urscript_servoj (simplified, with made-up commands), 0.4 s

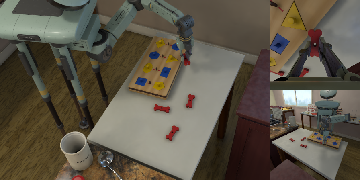R joints -67 110 81 105 -112 -93 19, 686 89 91, 0 0 -100, 86 51 0, 20. Torso joints 619. Base. Camera 849 -1255 1501, -22 59 -78, 97 22 -10
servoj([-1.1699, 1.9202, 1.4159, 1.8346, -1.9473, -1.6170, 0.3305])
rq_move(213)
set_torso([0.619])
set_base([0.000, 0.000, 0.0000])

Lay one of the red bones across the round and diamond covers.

servoj([-1.3305, 1.9109, 1.3522, 1.9119, -1.9626, -1.6586, 0.0993])
rq_move(233)
